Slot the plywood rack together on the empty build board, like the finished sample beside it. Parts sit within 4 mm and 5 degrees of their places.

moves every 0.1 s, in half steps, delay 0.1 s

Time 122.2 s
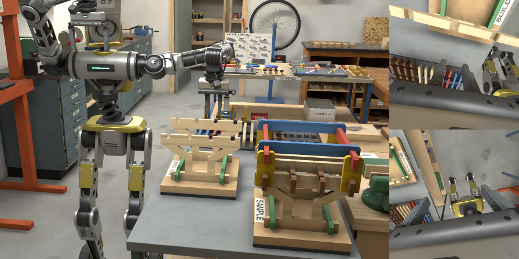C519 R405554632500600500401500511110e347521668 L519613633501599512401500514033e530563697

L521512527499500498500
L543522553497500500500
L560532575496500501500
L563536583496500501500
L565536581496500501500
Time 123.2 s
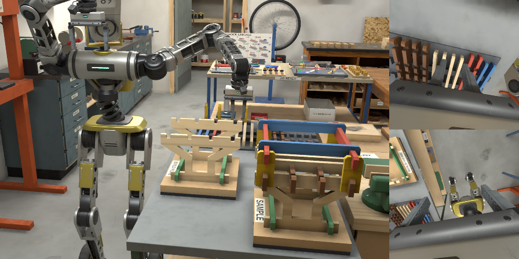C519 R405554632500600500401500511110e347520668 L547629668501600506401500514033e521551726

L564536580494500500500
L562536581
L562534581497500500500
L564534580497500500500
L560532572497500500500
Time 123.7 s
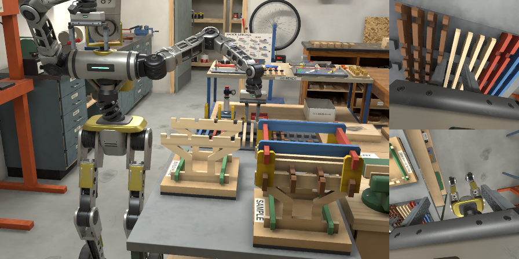C519 R405554632500600500401500511110e347520668 L564639690500600502401499514033e518555735

L548526559497500500500
L531518539
L514508519
hold
hold
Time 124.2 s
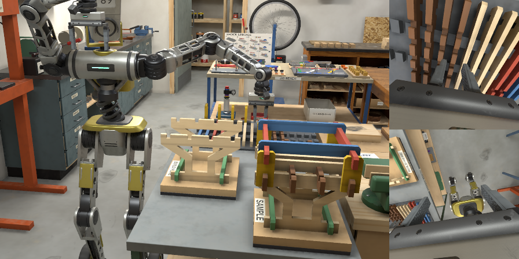C519 R405554632500600500401500511110e347520668 L574644701500600500401500514033e519561738

hold
L500522497500500500488
L500544497
L502550499
L502544499
L500540500
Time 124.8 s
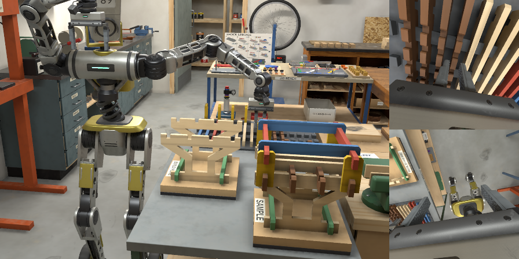C519 R405554632500600500401500511110e347520668 L574651701500600500401500514021e520565737

L500534500
L500520500
hold
hold
L500500500500500500479
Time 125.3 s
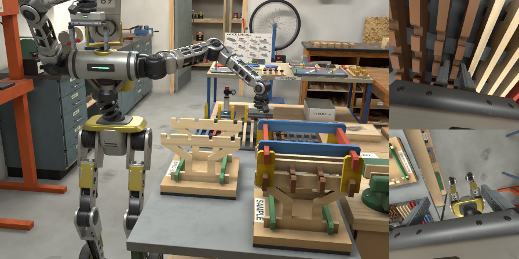C519 R405554632500600500401500511110e347520668 L574658701500600500401500514021e522568735

hold
hold
hold
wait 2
L499470498
L498440491
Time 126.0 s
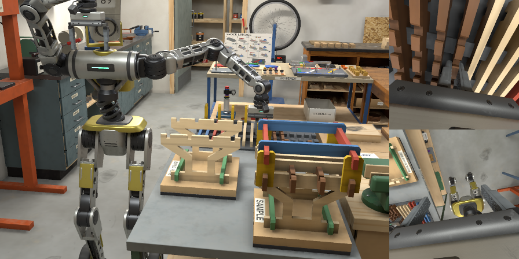C519 R406554632500600500401500511110e347520668 L574656700500600500401500514012e521567736

L489424469
L480424446
L474432427500500500500
L472438419
L471442414
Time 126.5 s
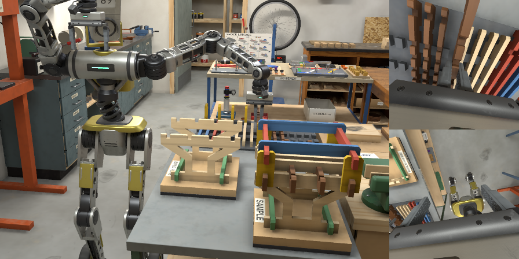C519 R405554632500600500401500511110e347520668 L569637685500600500401500514012e520558733

L469444416
L469442416
L471442414
L472442416
L471442417500498500500
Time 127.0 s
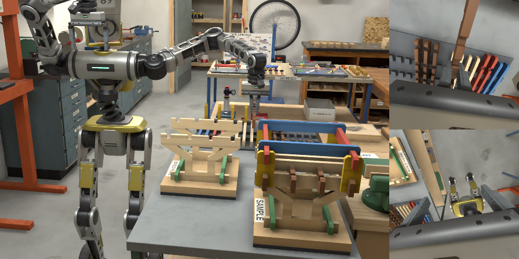C519 R405554632500600500401500511110e347520668 L560621662500600500401500514012e523554723

L471442417
L471444414
L469452413
L470460410
L468474408e515524426
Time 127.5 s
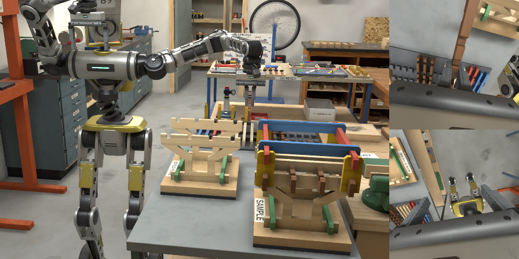C519 R405554632500600500401500511110e347520668 L552608641500600501401500513012e527555710

L468490408e513532423
L472498421
L479498439
L484496448e495500454
L484496451e485466458
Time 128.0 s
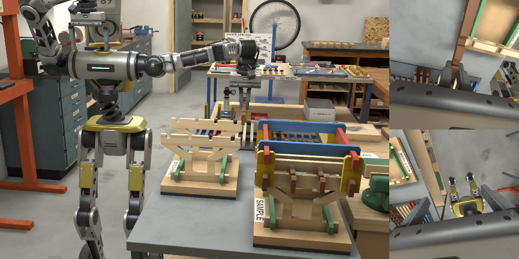C519 R406554632500600500401500511110e347521668 L545606621500600501401500513012e530564691

L479496439e472444450
L474498427e464446434
L472500419e459460422
L470498410e451472410
L468502411
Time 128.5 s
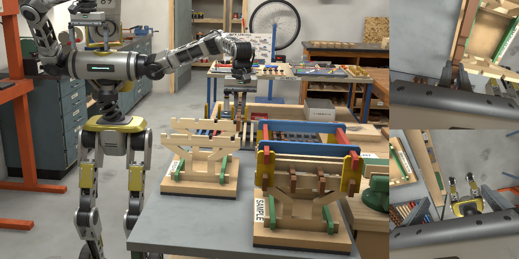C519 R405554632500600500401500511110e347521668 L538605602500600501401500513012e522552674

L474514433
L485520458
L496512483
hold
hold
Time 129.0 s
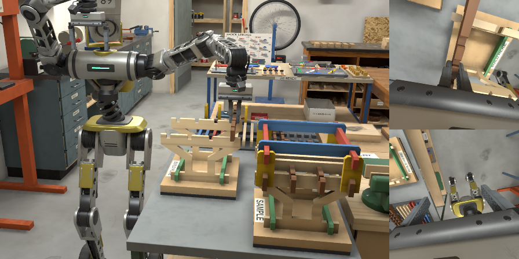C519 R405554632500600500401500511110e347521668 L533608589500600500401500514012e513552658

hold
L500504500
L500508500497500500500
L500510500
L501510502497502500500
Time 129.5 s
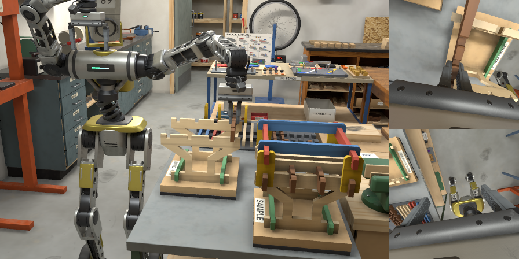C519 R405554632500600500401500511110e347521668 L533609589500600499401500514012e514552659

L500510500
L500510500498500501500
L500510500498500501500
L500512500496500501500
L501514502
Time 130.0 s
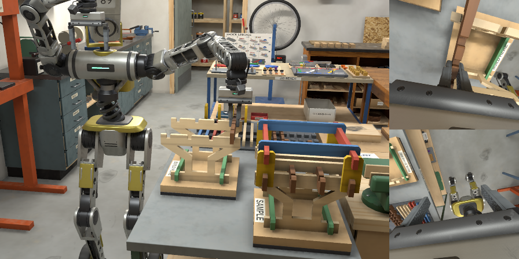C519 R405554632500600500401500511110e347521668 L533612589500600496401500514012e516553661

L501512502
L501510504
L501508504503500500500
L501510504504500499500
L501510504504500499500
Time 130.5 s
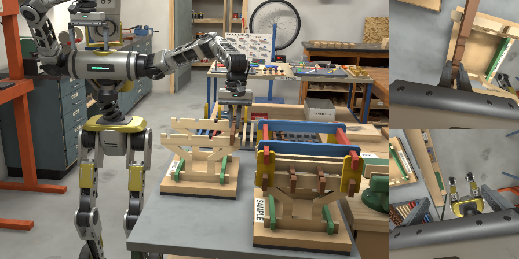C519 R405554632500600500401500511110e347521668 L534613590500600497401500515012e516553661

L500512503504498499500
L501514502
L500516500501500502500
L501514502
L501514502503500500500
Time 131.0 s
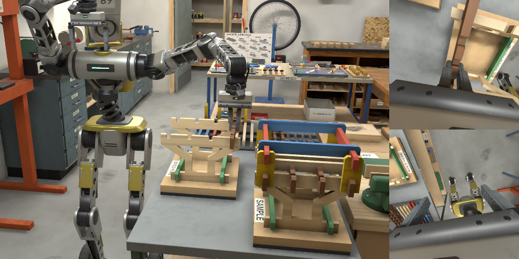C519 R405554632500600500401500511110e347521668 L534616590500600499401500514012e516554660

L501514502
hold
L501506502
hold
hold
L500500500500500500500
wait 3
L500500500500500500513
